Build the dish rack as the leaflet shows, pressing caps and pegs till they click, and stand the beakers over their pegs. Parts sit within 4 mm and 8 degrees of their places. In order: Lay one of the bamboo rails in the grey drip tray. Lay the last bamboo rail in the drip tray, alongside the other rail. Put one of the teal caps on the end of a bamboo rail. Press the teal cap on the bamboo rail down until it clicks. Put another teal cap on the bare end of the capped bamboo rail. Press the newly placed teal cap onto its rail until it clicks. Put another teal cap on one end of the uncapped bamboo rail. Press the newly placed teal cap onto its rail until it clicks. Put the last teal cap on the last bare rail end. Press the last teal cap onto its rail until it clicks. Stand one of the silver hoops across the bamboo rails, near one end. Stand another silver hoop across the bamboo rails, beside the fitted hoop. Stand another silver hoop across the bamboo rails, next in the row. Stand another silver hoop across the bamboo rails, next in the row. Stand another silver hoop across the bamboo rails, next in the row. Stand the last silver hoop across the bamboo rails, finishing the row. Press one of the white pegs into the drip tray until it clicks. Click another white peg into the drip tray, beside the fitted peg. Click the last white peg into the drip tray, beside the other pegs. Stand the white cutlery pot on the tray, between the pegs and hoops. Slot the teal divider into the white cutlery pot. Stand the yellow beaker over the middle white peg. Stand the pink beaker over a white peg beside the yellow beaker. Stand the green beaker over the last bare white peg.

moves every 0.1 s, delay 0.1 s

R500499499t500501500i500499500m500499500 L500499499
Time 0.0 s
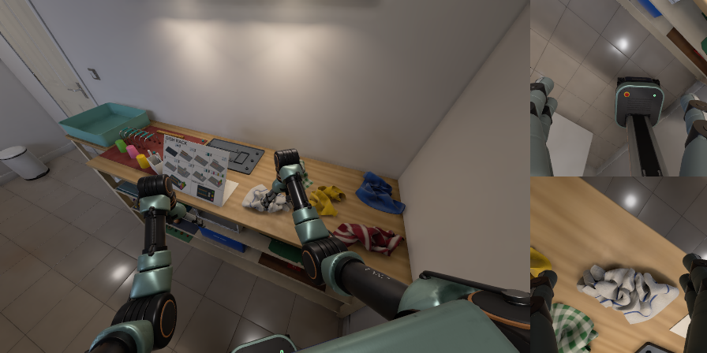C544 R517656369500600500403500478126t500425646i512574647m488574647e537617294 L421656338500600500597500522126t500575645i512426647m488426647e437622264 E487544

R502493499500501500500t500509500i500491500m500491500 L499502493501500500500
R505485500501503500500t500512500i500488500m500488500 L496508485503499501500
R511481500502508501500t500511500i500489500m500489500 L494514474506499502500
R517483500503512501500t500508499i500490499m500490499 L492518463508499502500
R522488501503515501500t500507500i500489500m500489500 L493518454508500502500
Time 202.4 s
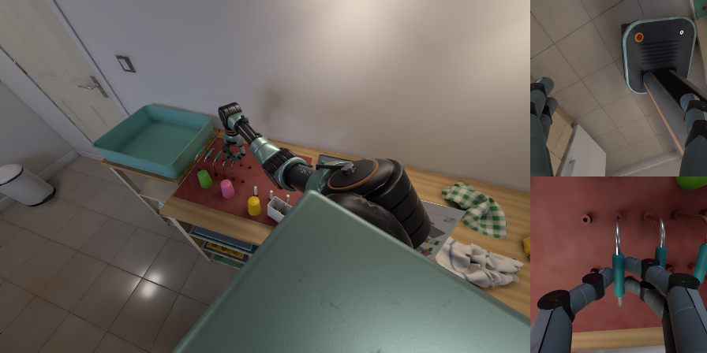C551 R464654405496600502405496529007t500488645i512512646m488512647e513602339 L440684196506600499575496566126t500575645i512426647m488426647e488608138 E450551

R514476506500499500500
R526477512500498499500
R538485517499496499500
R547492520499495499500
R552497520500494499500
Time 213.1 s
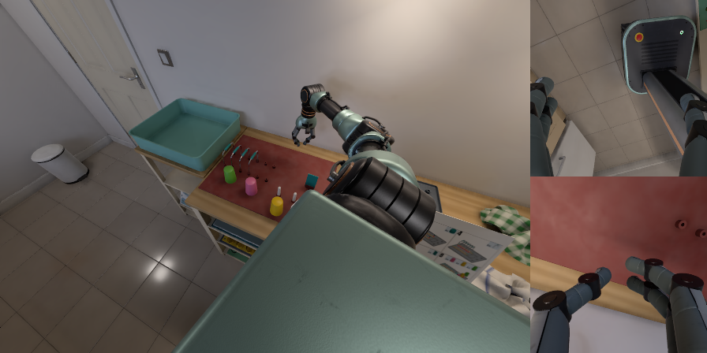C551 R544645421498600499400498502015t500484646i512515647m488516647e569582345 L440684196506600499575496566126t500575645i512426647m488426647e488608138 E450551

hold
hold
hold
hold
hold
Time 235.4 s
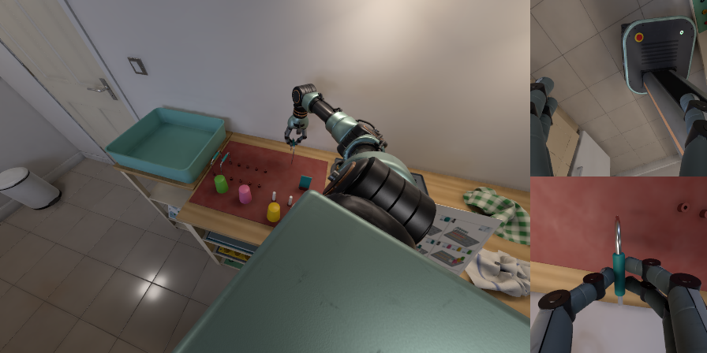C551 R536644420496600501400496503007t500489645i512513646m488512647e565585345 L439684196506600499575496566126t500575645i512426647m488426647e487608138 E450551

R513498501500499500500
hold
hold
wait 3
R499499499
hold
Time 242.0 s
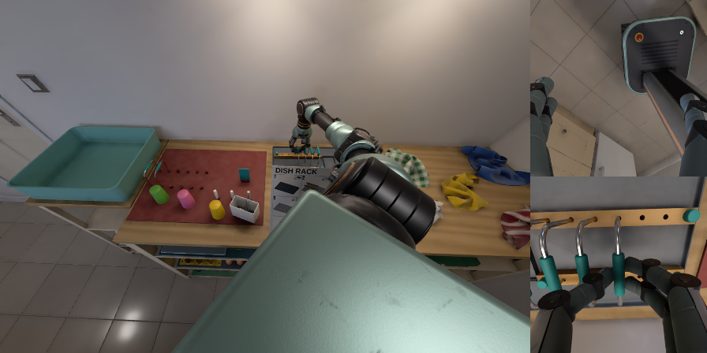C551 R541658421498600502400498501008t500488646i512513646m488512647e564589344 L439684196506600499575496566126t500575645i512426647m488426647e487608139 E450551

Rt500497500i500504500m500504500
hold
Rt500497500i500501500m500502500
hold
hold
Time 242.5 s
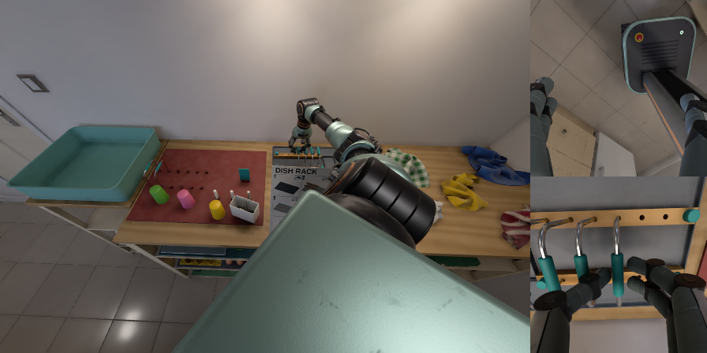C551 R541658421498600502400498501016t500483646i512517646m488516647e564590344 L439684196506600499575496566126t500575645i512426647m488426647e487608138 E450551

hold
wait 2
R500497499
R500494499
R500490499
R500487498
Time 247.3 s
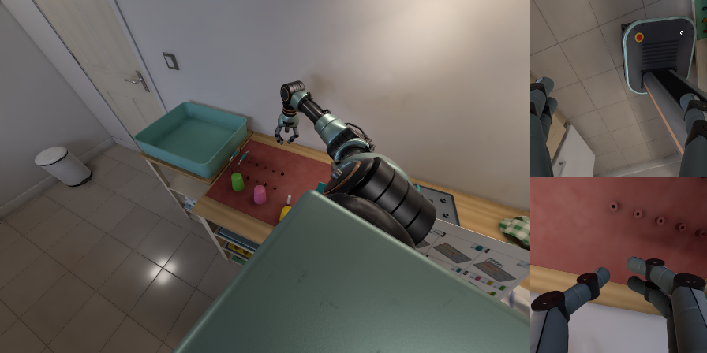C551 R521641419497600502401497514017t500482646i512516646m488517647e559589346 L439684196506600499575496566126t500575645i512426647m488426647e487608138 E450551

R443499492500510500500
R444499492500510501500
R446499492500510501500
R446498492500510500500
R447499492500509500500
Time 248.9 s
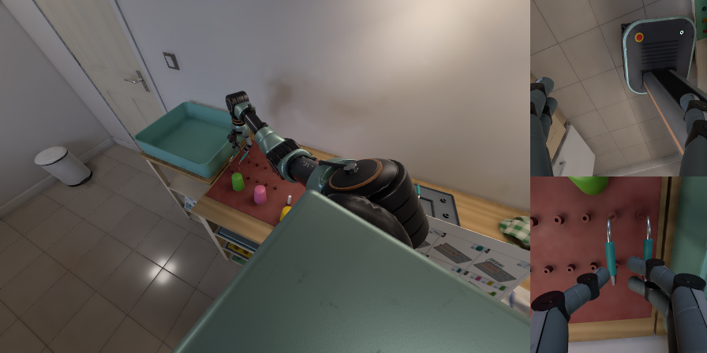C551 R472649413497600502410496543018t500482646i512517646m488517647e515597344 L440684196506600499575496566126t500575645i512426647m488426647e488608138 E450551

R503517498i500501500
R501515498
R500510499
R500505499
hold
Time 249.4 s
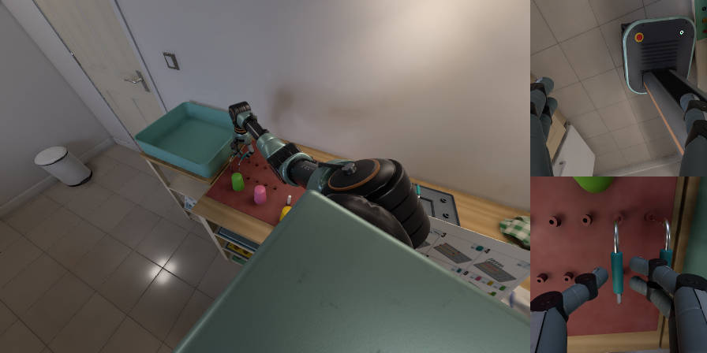C551 R473658412497600502409496542021t500480646i512519646m488519647e516600342 L440684196506600499575496566126t500575645i512426647m488426647e488608138 E450551

hold
hold
Rt500506500i500495500m500495500
hold
Rt500506500m500494500
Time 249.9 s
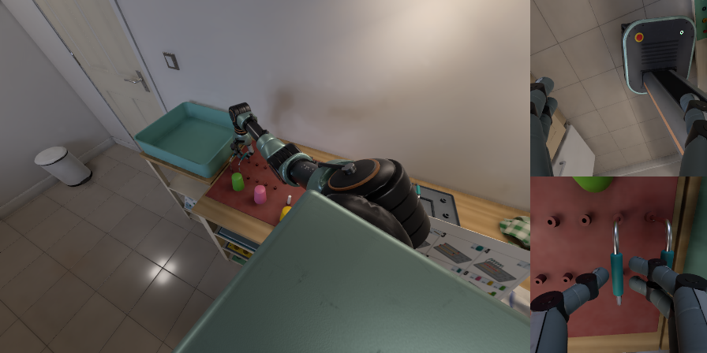C551 R473659412497600502409496542018t500483646i512517646m488517647e516600342 L440684196506600499575496566126t500575645i512426647m488426647e488608138 E450551

Rt500506499i500495500m500494499
Rt500506499i500495500m500494499
Rt500501500m500499500
Rt500504498i500499499m500498499
Rt500508497i500496498m500495498
Rt500512495i500493497m500491497
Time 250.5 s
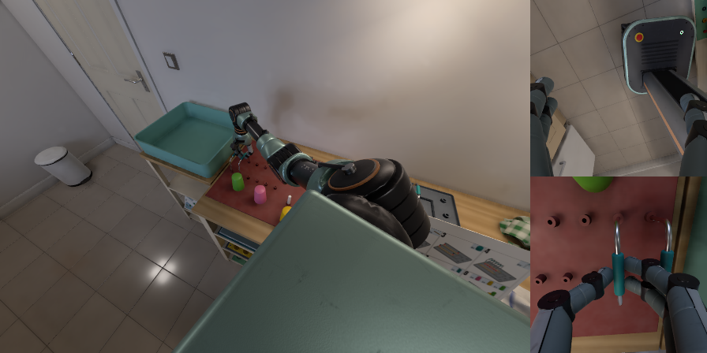C551 R473659412497600502409496542009t500487646i512513647m488513647e516600342 L440684196506600499575496566126t500575645i512426647m488426647e488608138 E450551

Rt500512495i500492497m500491497
Ri500491497m500490496
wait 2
R500491499
R500483499
R501478499
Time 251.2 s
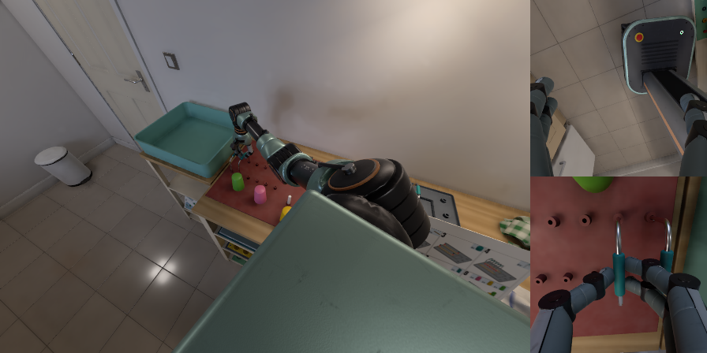C551 R473658412497600502409496542007t500488646i512513647m488512647e516600342 L440684196506600499575496566126t500575645i512426647m488426647e488608138 E450551

R504476499500499500500
R514475501499497500500
R526477503499496500500
R541484505500493499500
R551492506500491499500
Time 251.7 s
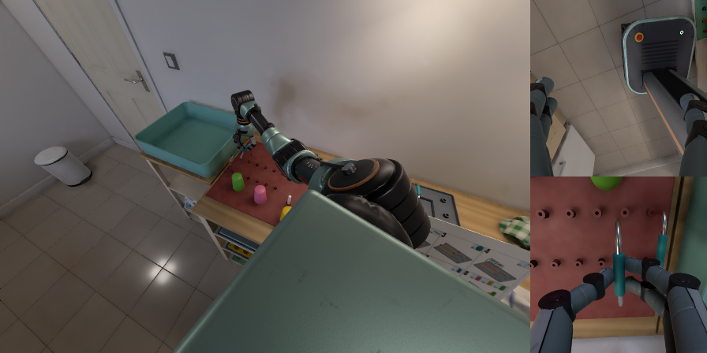C551 R477647412497600501408496539007t500488646i512513647m488512647e522598345 L440684196506600499575496566126t500575645i512426647m488426647e488608138 E450551

R554497506499491499500
R554498506499491499500
R554499506500491499500
R554499506500491499500
R554498506500490499500
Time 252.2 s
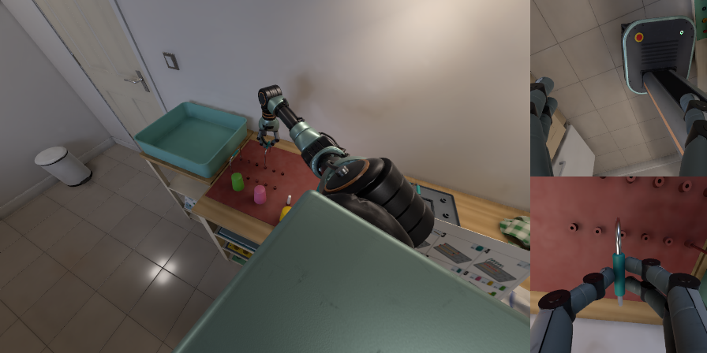C551 R503644416498600500403498524007t500488646i512513647m488512647e544596346 L440684196506600499575496566126t500575645i512426647m488426647e487608138 E450551

R553498506499491499500
R552498506499491498500
R548498505500492498500
R537498504500494499500
R526498502500496500500
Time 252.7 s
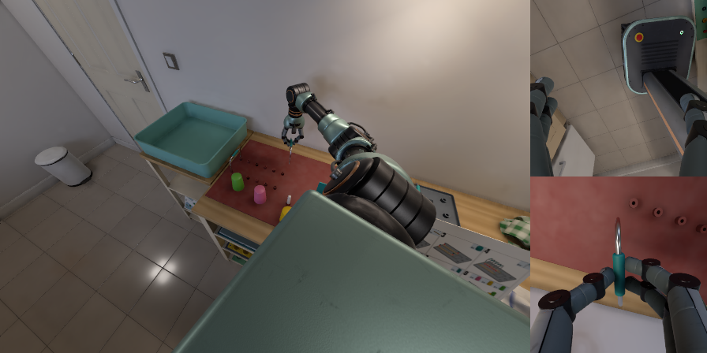C551 R531644420501600499400501508007t500488646i512513647m488512647e562587346 L439684196506600499575496566126t500575645i512426647m488426647e487608138 E450551

R513498500500497500500
hold
hold
hold
hold
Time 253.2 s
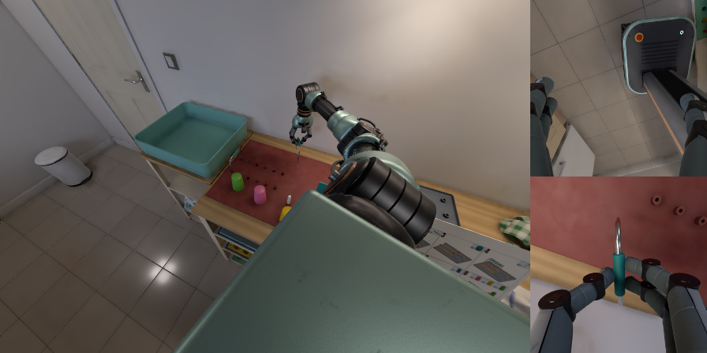C551 R540644421501600499400501502007t500488646i512513647m488512647e565584346 L439684196506600499575496566126t500575645i512426647m488426647e487608138 E450551

R500499499
R499499499
hold
hold
R500499498
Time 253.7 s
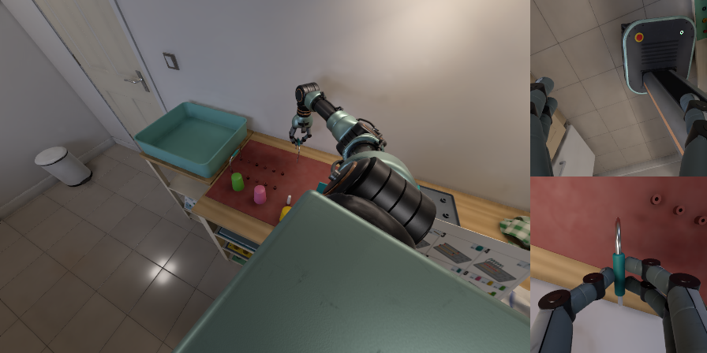C551 R540644421501600499400501502007t500488646i512513647m488512647e565585346 L439684196506600499575496566126t500575645i512426647m488426647e487608138 E450551

hold
B499500496
B494501485
B488501468
B481502452
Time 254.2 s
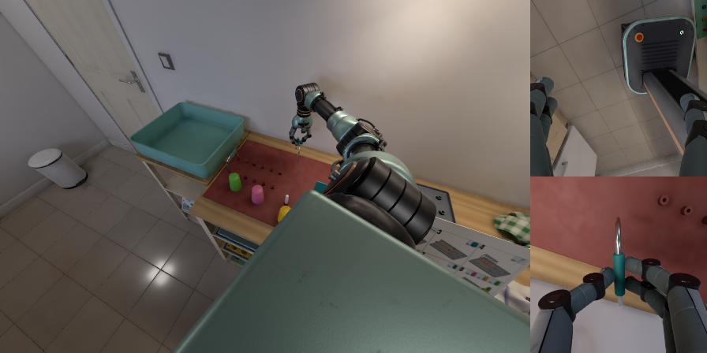C551 R541645421501600499400502502007t500488646i512513647m488512647e564585346 L440684196507600499575496566126t500575645i512426647m488426647e489608138 E450551

B477503440
B473503433
B473503431
B473503431
B476504437
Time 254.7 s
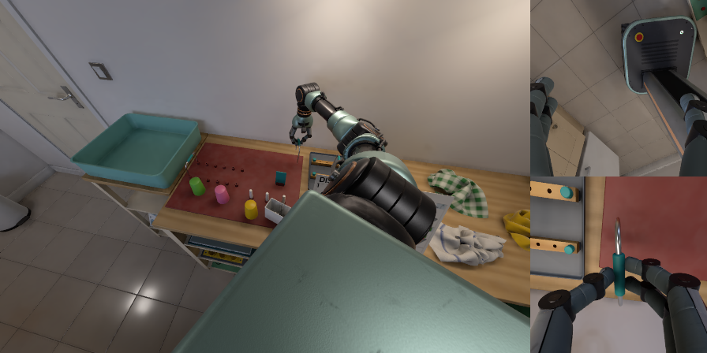C551 R540645421501600499400501502007t500488646i512513647m488512647e560584348 L439684196506600499575496566126t500575645i512426647m488426647e487608139 E450551

B480503448
B486502462
B493500480
hold
hold
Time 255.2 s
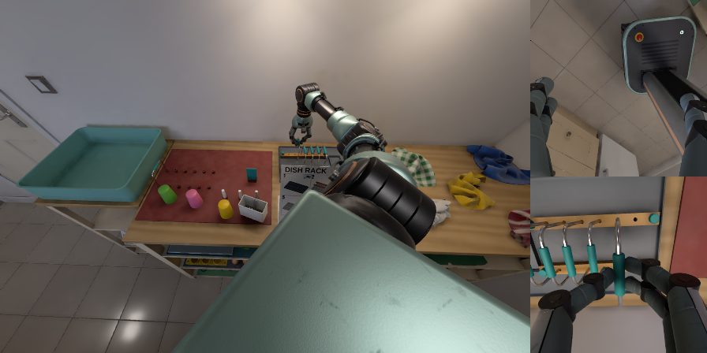C551 R540644421501600500400501502007t500488646i512513647m488512647e564585347 L439684197506600500575496566126t500575645i512426647m488426647e486608139 E450551

hold
hold
hold
hold
hold
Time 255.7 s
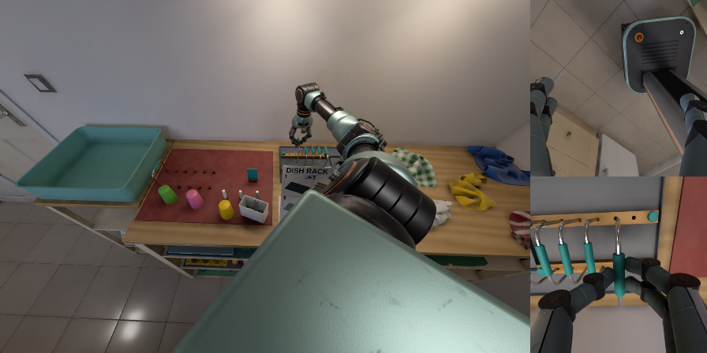C551 R540645421501600499400501502007t500488646i512513647m488512647e565585346 L439684196506600499575496566126t500575645i512426647m488426647e487608138 E450551

hold
hold
hold
R502502499
R504506500
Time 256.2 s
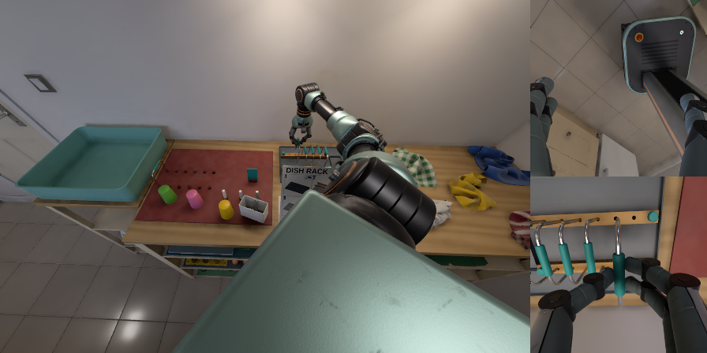C551 R540645421501600499400501502007t500488646i512513647m488512647e565585346 L439684196506600499575496566126t500575645i512426647m488426647e487608138 E450551

R503511500
R501513499
R500509499
hold
hold
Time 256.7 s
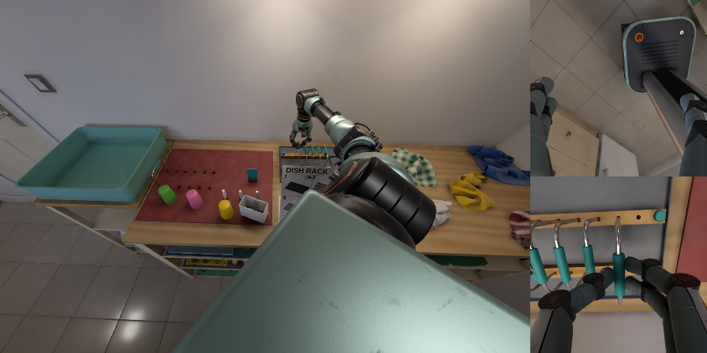C551 R541650421501600499400501502007t500488646i512513647m488512647e563587346 L439684196506600499575496566126t500575645i512426647m488426647e487608138 E450551

Ri500491496m500491497
hold
hold
R500502498
R500505498
R500506498
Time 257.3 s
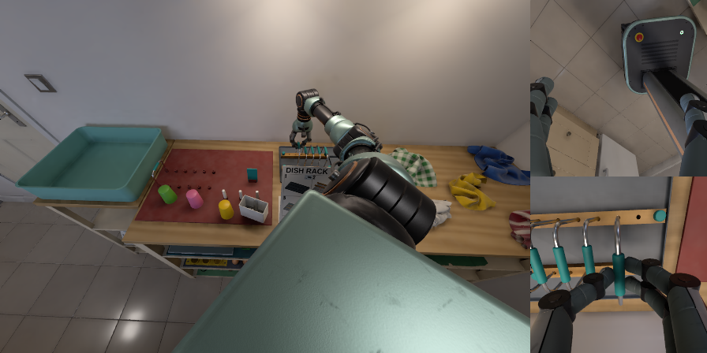C551 R541651421501600499400501502007t500488646i512512646m488512647e563587346 L439684196506600499575496566126t500575645i512426647m488426647e487608138 E450551

R500504499
R500504499
R500505499
hold
hold
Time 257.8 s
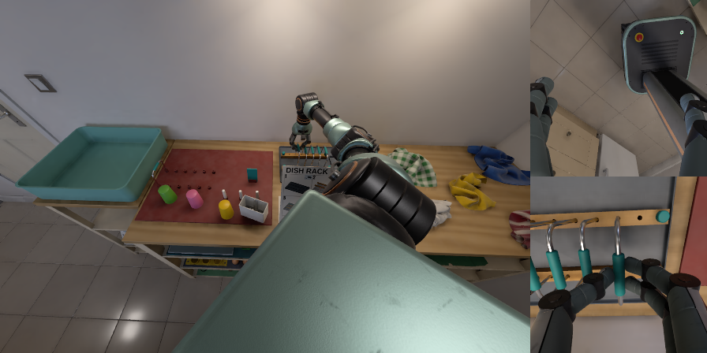C551 R541654421501600499400501502007t500488646i512513646m488512647e562589345 L439684196506600499575496566126t500575645i512426647m488426647e487608138 E450551

hold
R500498498
R500499498
R501502498
R502504499
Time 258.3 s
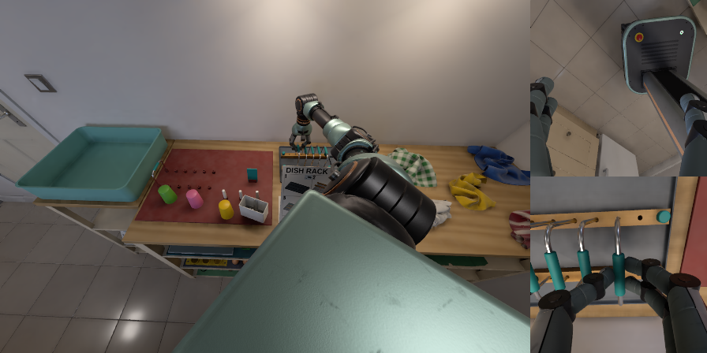C551 R541655421501600499400501502007t500488646i512513646m488512647e562589345 L439684196506600499575496566126t500575645i512426647m488426647e487608138 E450551

R502506499
R501506498
R500503498
hold
R500500499
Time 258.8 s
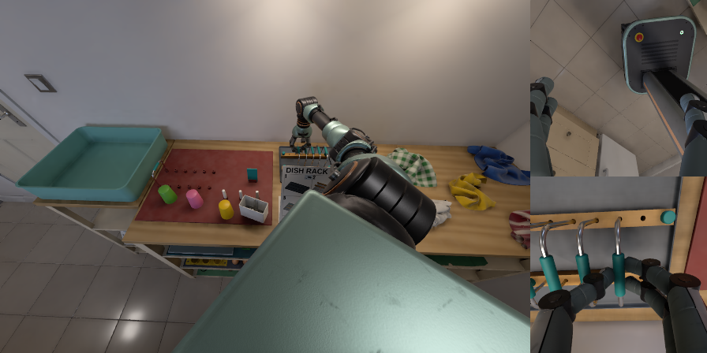C551 R542658421501600499400501502007t500488646i512512646m488512647e561590345 L439684196506600499575496566126t500575645i512426647m488426647e487608139 E450551

hold
Rt500508497i500494498m500493498
Rt500503499i500498499m500498499
Rt500499500i500501500m500501500
R499500499t500498500i500502500m500502500
Rt500497500i500503500m500503500
Rt500497500i500503500m500503500
Rt500496500
Ri500501500
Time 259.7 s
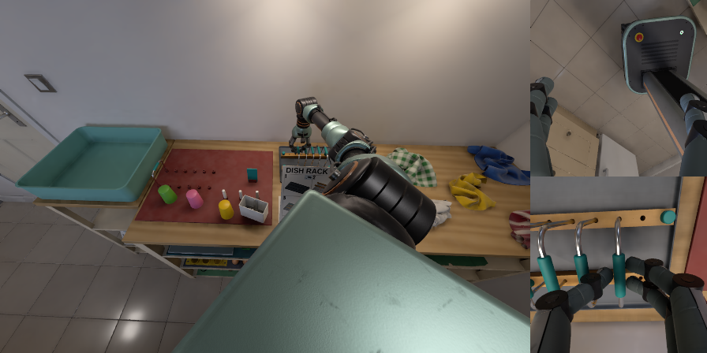C551 R542658421501600499400501502013t500485646i512516646m488515647e561590345 L439684196506600499575496566126t500575645i512426647m488426647e487608138 E450551

hold
hold
R500496499t500501499i500499500m500499499
R500493499
R500487498t500501500m500499500
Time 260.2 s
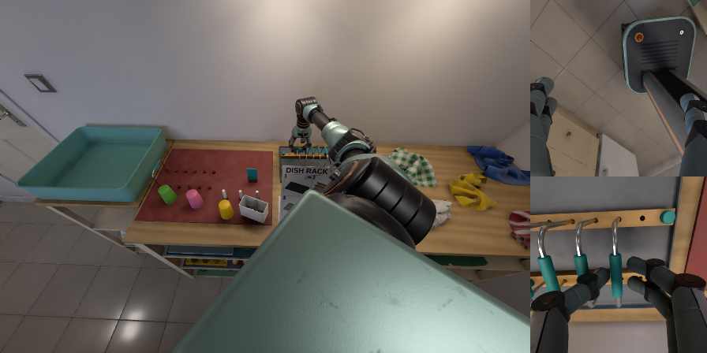C551 R542658421501600499400501502017t500482646i512517646m488516647e561590345 L439684196506600499575496566126t500575645i512426647m488426647e487608138 E450551

R500481498
R496472498500501500500
R489465498500502500500
R476465496501506500500
R463471494501510501500
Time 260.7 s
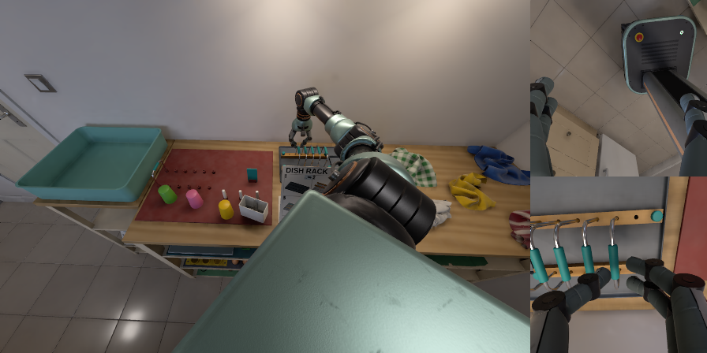C551 R540647421501600500400501503015t500483646i512516646m488516647e564586346 L439684196506600499575496566126t500575645i512426647m488426647e487608138 E450551

R455481493500512501500
R450489494500513501500
R447495493500514501500
R447498493500514501500
R448498493501514501500
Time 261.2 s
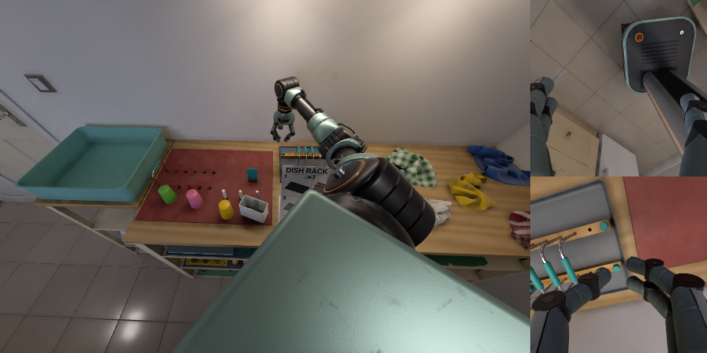C551 R516638419500600500403500525015t500483646i512516646m488515647e551591348 L439684196506600499575496566126t500575645i512426647m488426647e487608139 E450551

R450498493501513501500
R451499492500513501500
R457499493500512501500
R466498494501509501500
R477498496501506501500
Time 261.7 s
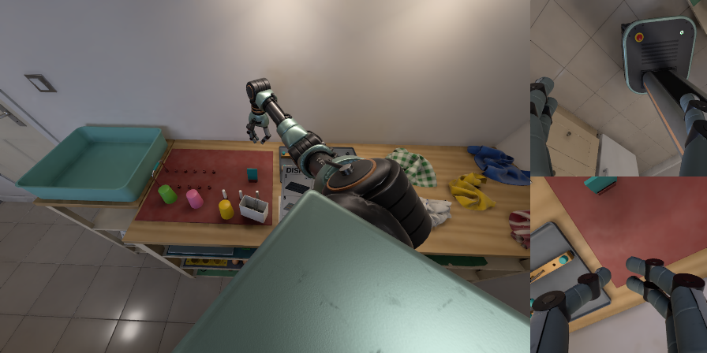C551 R490638416498600501412498548015t500483646i512516646m488515647e530595347 L440684196506600499575496566126t500575645i512426647m488426647e488608139 E450551

R489499498500503501500
hold
hold
hold
hold
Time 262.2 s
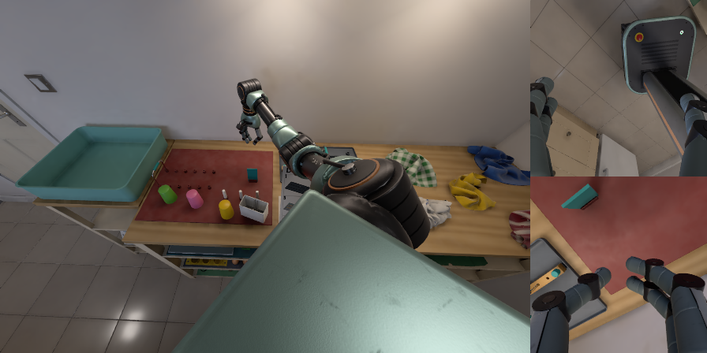C551 R484638415498600501415497553015t500483646i512516646m488515647e525595347 L440684196506600499575496566126t500575645i512426647m488426647e487608138 E450551

hold
hold
R502498499
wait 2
R500499498
B500500501
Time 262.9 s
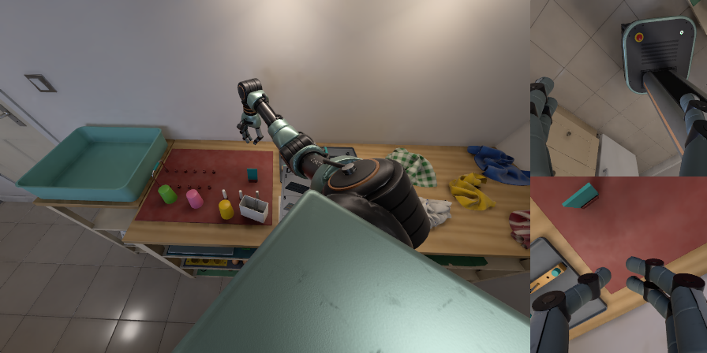C551 R484638415497600501415497553015t500483646i512516646m488515647e525595347 L440684196506600499575496566126t500575645i512426647m488426647e487608138 E450551

B504499510
B510498527
B516498545
B520497556
B522497561
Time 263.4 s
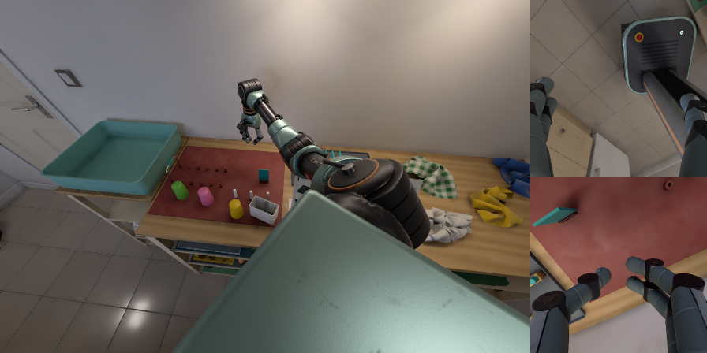C551 R484638415497600501415497552015t500483646i512516646m488515647e527596346 L439684196506600500575496566126t500575645i512426647m488426647e485608139 E450551

B521497559
B517498549
B512498534
B505499517
B504498514
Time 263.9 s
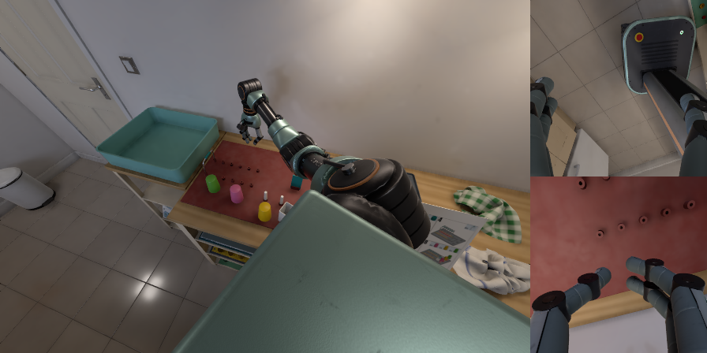C551 R485638414498600501415498553015t500483646i512516646m488515647e527596346 L440684196507600499575496566126t500575645i512426647m488426647e488608138 E450551

B508496526
B515493544
B519492557
B521491561
B520492559
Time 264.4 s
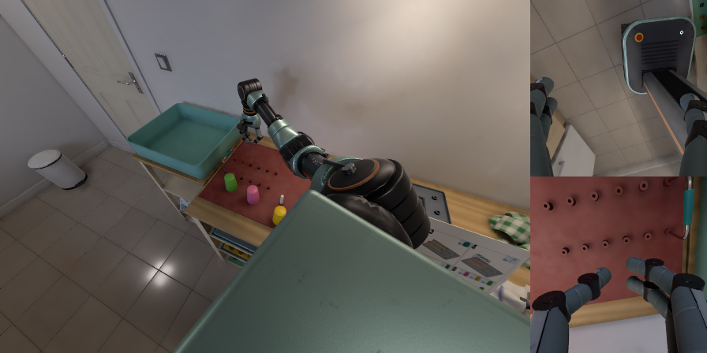C551 R484638415497600501415497552015t500483646i512516646m488515647e524596348 L439684197506600500575496566126t500575645i512426647m488426647e486608139 E450551

B516493549
B510496531
B504498513
hold
hold
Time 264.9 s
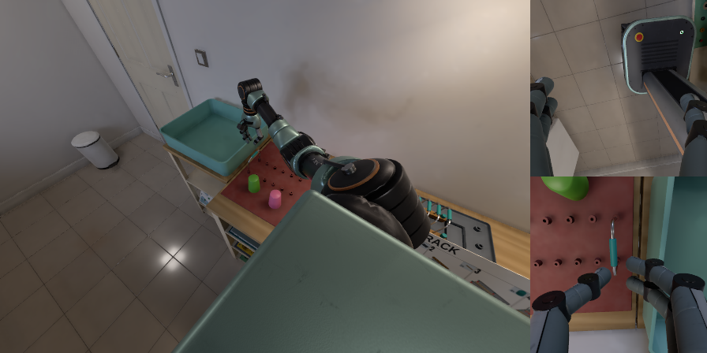C551 R485638414498600501415498553015t500483646i512516646m488515647e526596347 L440684196506600499575496566126t500575645i512426647m488426647e488608138 E450551

hold
hold
hold
hold
hold
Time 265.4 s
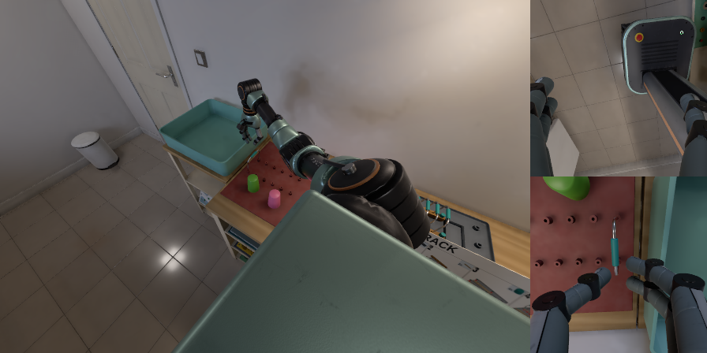C551 R484638415498600501415497552015t500483646i512516646m488515647e525595347 L440684196506600499575496566126t500575645i512426647m488426647e488608138 E450551

hold
hold
R500500499t500499500m500501500
R501507500t500496500i500503501m500504500
R502515500501501501500
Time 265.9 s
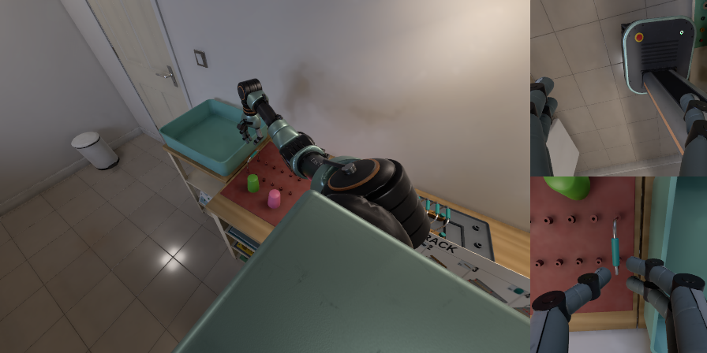C551 R484638415497600501415497552016t500483646i512516646m488516647e525596347 L440684196506600499575496566126t500575645i512426647m488426647e487608138 E450551

R503520499i500503500m500503500
R502521499t500499500
R501522499
R500523498
R500520498
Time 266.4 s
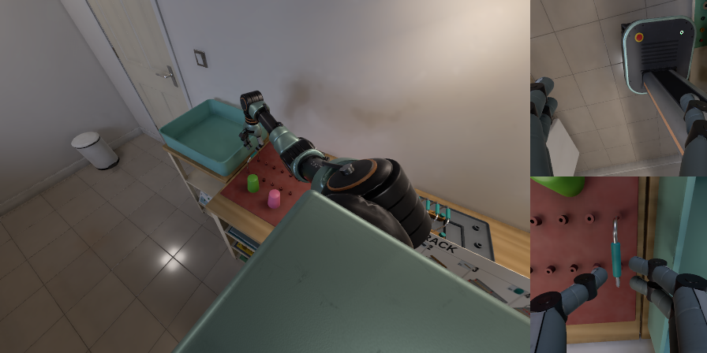C551 R485650415497600502415496553022t500480646i512519646m488519647e526598345 L440684196506600499575496566126t500575645i512426647m488426647e487608138 E450551

R500518499
R500514499
R500510499
R501505499
hold
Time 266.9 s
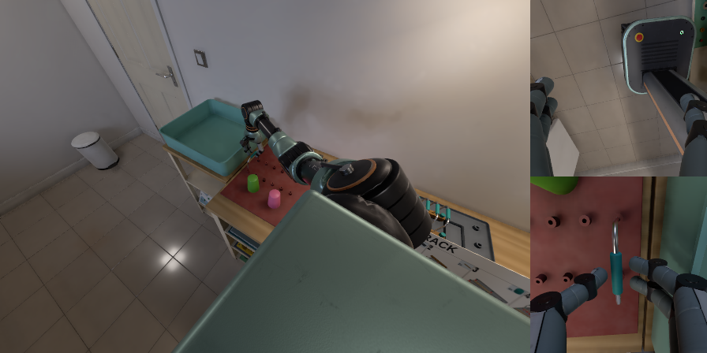C551 R485658415497600502415496553022t500480646i512519646m488519647e524600344 L440684196506600499575496566126t500575645i512426647m488426647e487608138 E450551

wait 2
Rt500506500i500495500m500494500
hold
Rt500506500
Rt500506500i500495500m500494500
Rt500506500i500495500m500494500
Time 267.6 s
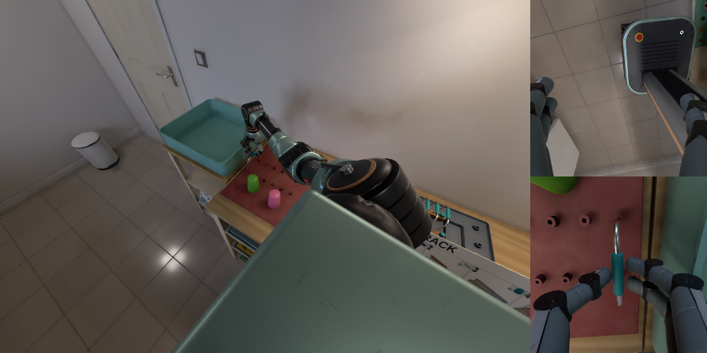C551 R485659415497600502415496553012t500485646i512515646m488514647e524600344 L440684196506600499575496566126t500575645i512426647m488426647e487608138 E450551

Rt500501500i500495500m500494500
Rt500504498i500498499m500497498
Rt500508496i500496498m500494497
Rt500513494i500494497m500493496
Ri500493497m500492497
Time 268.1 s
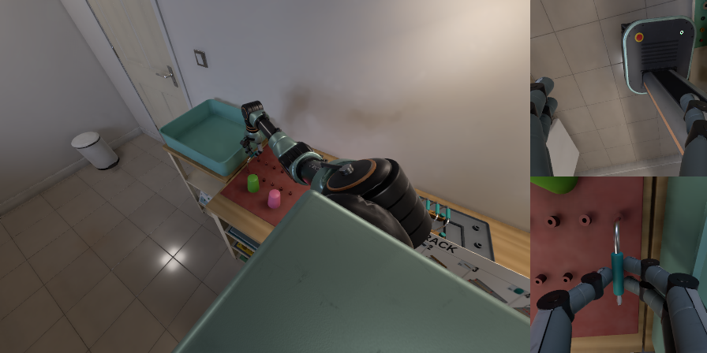C551 R485659415497600502415496553008t500487646i512512647m488512647e525600344 L440684196506600499575496566126t500575645i512426647m488426647e487608138 E450551

Rt500512495i500492497m500491496
hold
hold
R500490499
R500482499
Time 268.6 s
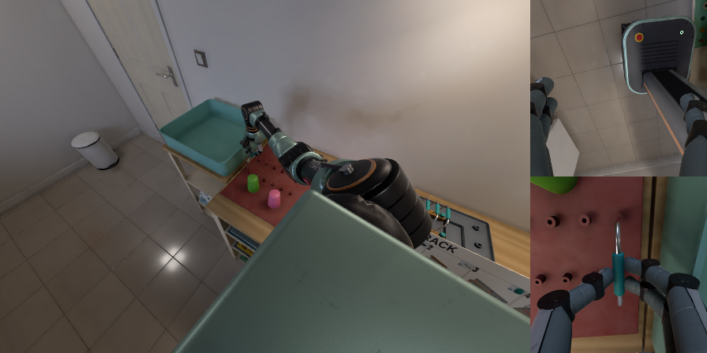C551 R485658415497600502415496553007t500488645i512512646m488512647e525600344 L440684196506600499575496566126t500575645i512426647m488426647e487608138 E450551

R501476499
R504474498
R513468500500497500500
R525465502500495500500
R539472504500492500500
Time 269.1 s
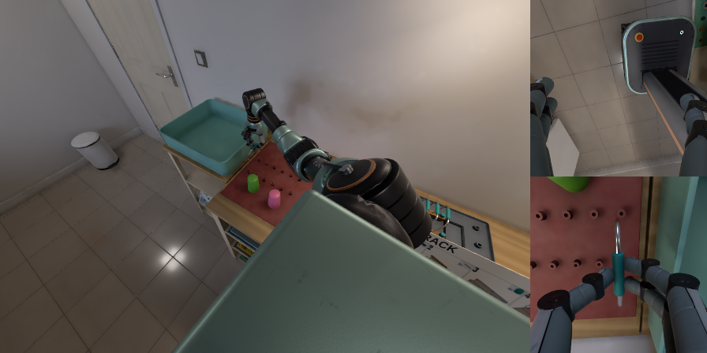C551 R488645416497600502414496551007t500488645i512512646m488512647e529598346 L440684196506600499575496566126t500575645i512426647m488426647e488608138 E450551

R550480506500489500500
R556490506500488500500
R557495506500488500500
R556498506499488500500
R556498507499488499500
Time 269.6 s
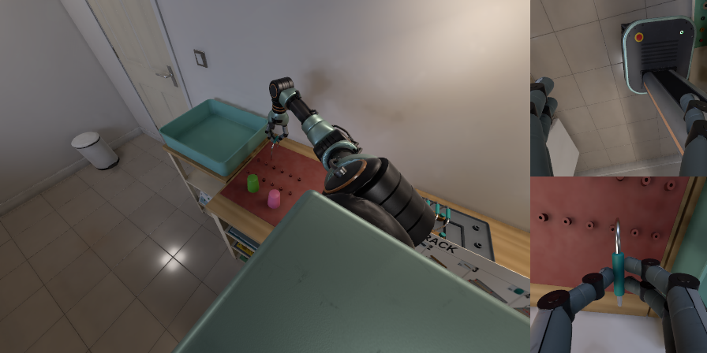C551 R515638419496600502406496533007t500488645i512512646m488512647e550592348 L439684196506600499575496566126t500575645i512426647m488426647e487608138 E450551

R553498506500489499500
R550498505500490500500
R540498504500492500500
R527498502500494500500
R513499500
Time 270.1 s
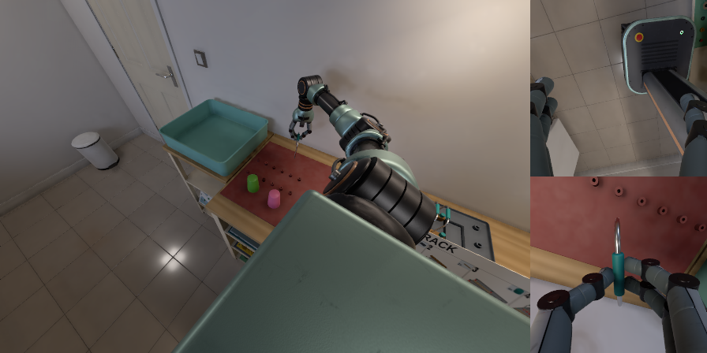C551 R540638423496600500401496515007t500488645i512512646m488512647e566581347 L439684196506600499575496566126t500575645i512426647m488426647e487608138 E450551

R504498499
hold
hold
R500499499
hold
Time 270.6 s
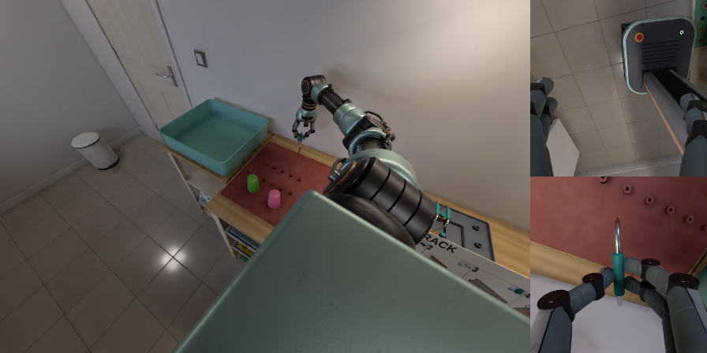C551 R543638423497600500401497514007t500488645i512512646m488512647e568580347 L439684196506600499575496566126t500575645i512426647m488426647e487608138 E450551

B497501496
B489503485
B478505469
B467508453
B457511441
